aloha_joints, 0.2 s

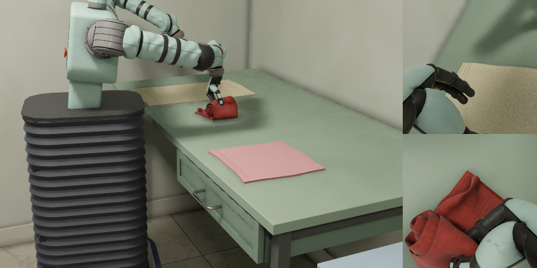R joints 84 11 -75 68 106 -106 -2, 477 33 844, 23 -64 -74, -23 70 -68, 10, tips 12 21 105, 17 43 106, 3 44 105. L joints 44 107 -54 126 82 -37 42, 430 362 933, 0 0 -100, -96 29 0, 54, tips 13 -6 104, 18 -73 105, 3 -73 105. Torso joints 232. Base. Camera -10 -1937 1445, 20 92 -33, 98 -21 0
[0.772, 1.859, -0.944, 2.195, 1.429, -0.643, 0.733, 0.67, 0.013, -0.006, 0.104, 0.018, -0.073, 0.105, 0.003, -0.073, 0.105, 1.467, 0.190, -1.304, 1.187, 1.846, -1.854, -0.031, 0.12, 0.012, 0.021, 0.105, 0.017, 0.043, 0.106, 0.003, 0.044, 0.105, 0.232, 0.000, 0.000, 0.000]

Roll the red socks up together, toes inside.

[0.773, 1.858, -0.944, 2.195, 1.429, -0.643, 0.735, 0.67, 0.013, -0.005, 0.104, 0.018, -0.073, 0.105, 0.003, -0.073, 0.105, 1.504, 0.099, -1.366, 1.101, 1.853, -1.922, -0.003, 0.00, 0.013, 0.040, 0.100, 0.016, 0.031, 0.101, 0.003, 0.040, 0.103, 0.232, 0.000, 0.000, 0.000]
